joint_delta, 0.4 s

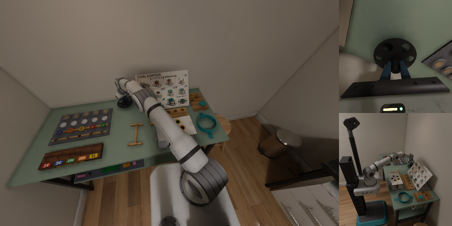R joints -30 72 40 6 48 -17, 761 432 59, 25 24 -94, -70 72 0, 23. Torso joints 522. Base. Camera 0 140 748, 63 -9 -77, -14 -99 0

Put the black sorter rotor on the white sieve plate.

R504438476510592460495 B500500500
